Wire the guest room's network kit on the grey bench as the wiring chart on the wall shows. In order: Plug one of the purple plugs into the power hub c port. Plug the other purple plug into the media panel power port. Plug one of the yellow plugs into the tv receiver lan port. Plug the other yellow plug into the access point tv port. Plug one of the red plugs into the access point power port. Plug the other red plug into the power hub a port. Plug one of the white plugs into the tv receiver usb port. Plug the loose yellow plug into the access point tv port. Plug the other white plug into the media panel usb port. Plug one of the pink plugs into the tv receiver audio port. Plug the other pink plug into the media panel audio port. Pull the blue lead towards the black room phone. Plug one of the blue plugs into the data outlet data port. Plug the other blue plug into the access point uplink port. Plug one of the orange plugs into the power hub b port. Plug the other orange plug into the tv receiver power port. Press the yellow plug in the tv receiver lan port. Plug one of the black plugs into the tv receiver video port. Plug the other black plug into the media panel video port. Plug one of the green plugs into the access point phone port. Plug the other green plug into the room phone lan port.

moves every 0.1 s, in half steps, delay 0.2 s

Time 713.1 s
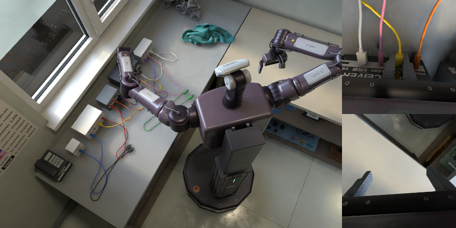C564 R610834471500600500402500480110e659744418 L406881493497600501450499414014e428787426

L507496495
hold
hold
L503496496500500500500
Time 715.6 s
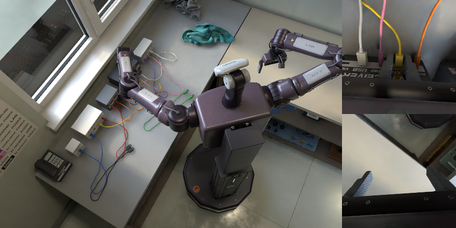C564 R610834471500600500402500480110e659744417 L406880493497600501450500414023e427786425

L504460403498544498506
L500470380498554498500
L501476374498558498508
L501480374498558500500
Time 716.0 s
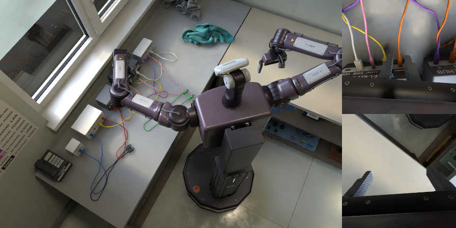C564 R610834471500600500402500480110e659744417 L407871482498600501435500424023e418781411

L502484377498558500500
L503488375496560497500
L504492379496558497500
L504498403498546500500
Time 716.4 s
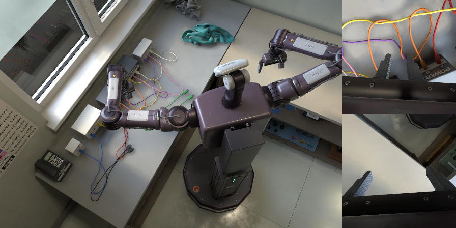C564 R610834471500600500402500480110e658744418 L407866452500600501406500465031e411781383

L502500429500532500500
Re497498504 L500498441500526500500e513496447
L500498441498528500500e514488450
L501502419498538500500e525482433
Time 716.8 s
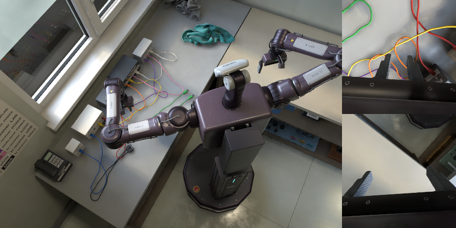C564 R610834471500600500402500480110e658744418 L406865432500600501400500496031e413784362

L501504395500550500500e539462411
L502506377500556500500e552434405
L501506372500558500500e560420419
L502506379500558500500e564430430
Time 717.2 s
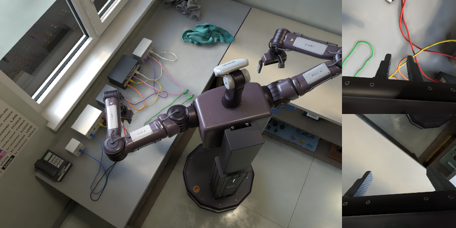C564 R610834471500600500402500480110e658743418 L406867412500600500404500529031e418779346

L501510385500556500500e565448440
L502510405500546500500
L501506431500532500500
L502502462500518500500
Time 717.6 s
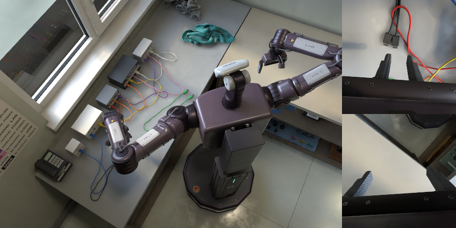C564 R610834471500600500402500480110e658744418 L405868386500600500425500566031e432764329

L500500486500508500500
hold
hold
L513514504500502500496
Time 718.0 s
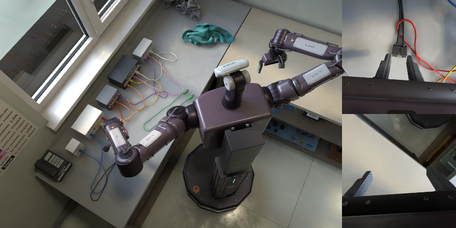C564 R610834471500600500402500480110e658744418 L406869379500600500434500575031e438760325

L525528508500508500489
L532538513500510500500
L534544516500512500486
L528546513500510500500e478520512
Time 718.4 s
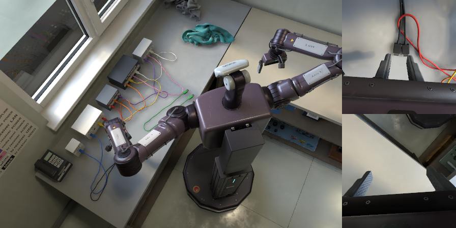C564 R610834471500600500402500480110e658744418 L409873381500600500436500577030e437761326

L519546507500506502500
L510538504
L504528499
L502522498
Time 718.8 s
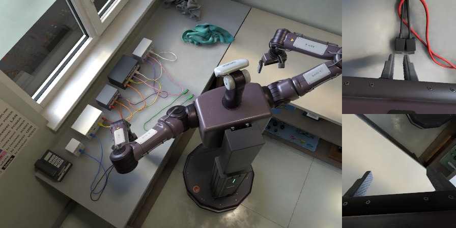C564 R610834471500600500402500480110e658743418 L414884383500600499441500581017e432765330

L502516498
L500508498
hold
hold
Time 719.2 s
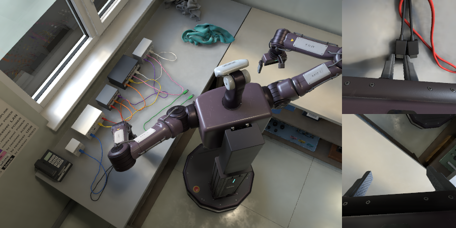C564 R610834471500600500402500480110e658743418 L414889383500600500441500581017e429767332

L502498500502500500483
hold
hold
hold
hold
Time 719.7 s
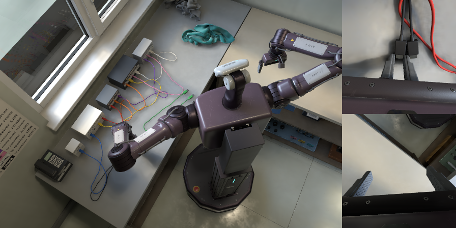C564 R610834471500600500402500480110e658743418 L414889383500600500441500581017e429767332

hold
hold
hold
L510498502
L521498508
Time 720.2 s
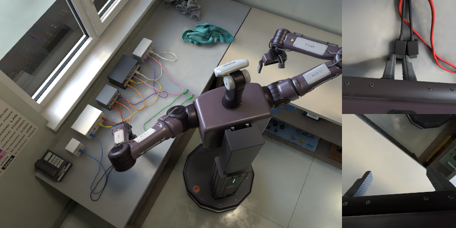C564 R610834471500600500402500480110e658743418 L414889383500600500441500581013e429767332

L527498511
L527498511
L525498510
L523500508500500498516
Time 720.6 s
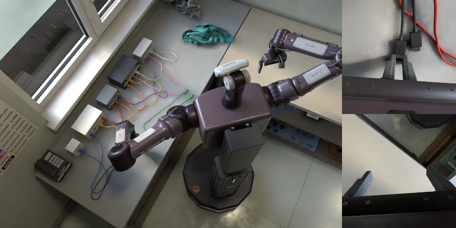C564 R610834471500600500402500480110e658743418 L419889385500600500441499581013e429767333

L513500504
hold
hold
hold
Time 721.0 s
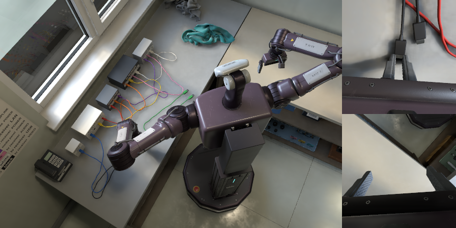C564 R610834471500600500402500480110e658743418 L422889387500600500441500581013e428767333

hold
L498498498
L489498490e505504495
L481500483e508502491
L477500480
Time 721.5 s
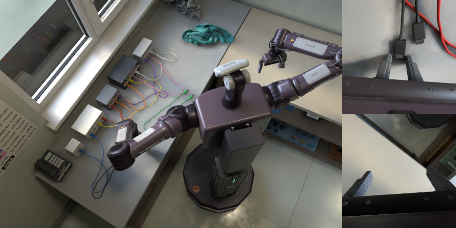C564 R610834471500600500402500480110e658743418 L422888387500600500441500581029e428767333

L477500480
L486500486
hold
hold
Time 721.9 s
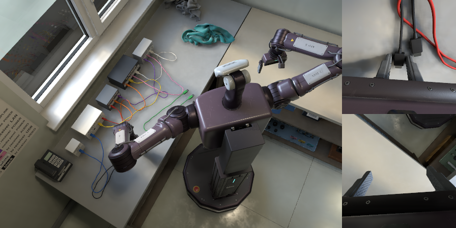C564 R610834471500600500402500480110e658744418 L417889383500600500441500581029e430767332

L502498500500500502471
hold
hold
hold
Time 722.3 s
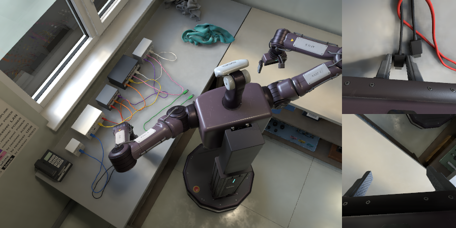C564 R610834471500600500402500480110e658744418 L416889383500600500441500581029e430766331

hold
hold
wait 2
L512496512500496500500
L524492528500490500500
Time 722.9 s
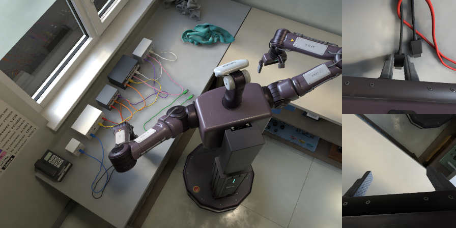C564 R610834471500600500402500480110e658744418 L416889383500600500441500581019e430766332

L531490544500482500500
L537490557500478500500
L536492565500474500500
L533492568500472498500
